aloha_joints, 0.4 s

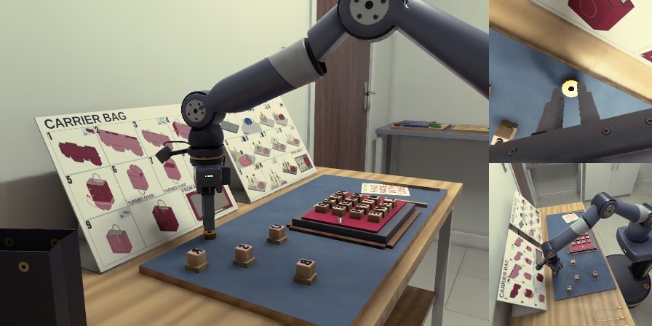R joints -13 67 46 0 67 -29, 663 144 49, -1 0 -100, 68 -74 -1, 21. Torso joints 511. Base. Camera 154 784 337, 54 -82 -20, -84 -55 -1
[-0.233, 1.172, 0.811, 0.003, 1.164, -0.512, 0.19, 0.511, 0.000, 0.000, 0.000]

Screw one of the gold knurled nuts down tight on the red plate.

[-0.236, 1.200, 0.809, 0.003, 1.139, -0.509, 0.33, 0.511, 0.000, 0.000, 0.000]
